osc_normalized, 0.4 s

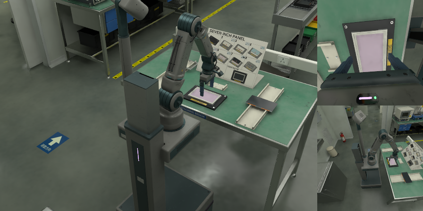R 428 -3 64, -1 0 -100, -100 -4 1, 108. Base. Camera -1066 -863 1218, 62 51 -60, 62 -78 -3

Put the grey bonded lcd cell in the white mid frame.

[0.168, -0.422, -0.008, 0.000, 0.000, 0.000, -0.96, 0.000, 0.000, 0.000]
